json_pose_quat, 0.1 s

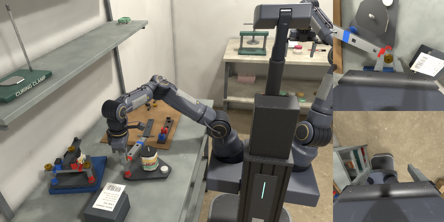R 418 -152 311, 0 0 -100, 0 -100 0, 110. L -270 540 114, 0 0 -100, -97 -26 0, 24. Base. Camera -953 124 799, 81 26 -53, 27 -96 -7
{"right": {"position": [0.418, -0.152, 0.311], "rotation": [0.001, 1.000, 0.000, -0.001], "gripper": 0.110}, "left": {"position": [-0.270, 0.540, 0.114], "rotation": [0.001, 0.793, -0.609, -0.001], "gripper": 0.024}, "base": [0.000, 0.000, 0.000]}

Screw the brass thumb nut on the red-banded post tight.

{"right": {"rotation": [0.000, 1.000, 0.000, 0.000]}, "left": {"rotation": [0.001, 0.616, -0.788, -0.001], "gripper": 0.018}}
